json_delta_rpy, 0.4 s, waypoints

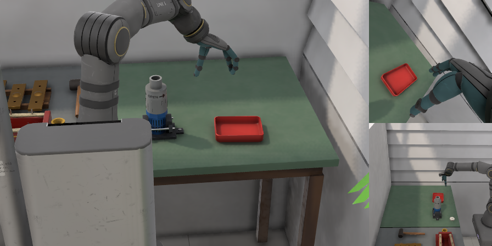R 397 -281 220, -1 2 -100, 14 -99 -2, 80, tips 13 -7 104, 20 86 105, 5 85 105. Base. Camera -970 -88 935, 84 -7 -53, -9 -100 -1

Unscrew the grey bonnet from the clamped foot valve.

{"arm": {"position": {"x": 59.6, "y": 122.1, "z": -11.6}, "rotation": {"roll": -1.0, "pitch": -0.7, "yaw": -42.9}, "thumb": {"thumb_x": 0.2, "thumb_y": -0.2, "thumb_z": 0.3}, "index": {"index_x": -0.1, "index_y": 0.0, "index_z": 0.3}, "middle": {"middle_x": 0.0, "middle_y": 0.2, "middle_z": 0.0}}, "base": {"forward": -0.1, "left": 0.0, "turn_left": 0.0}}
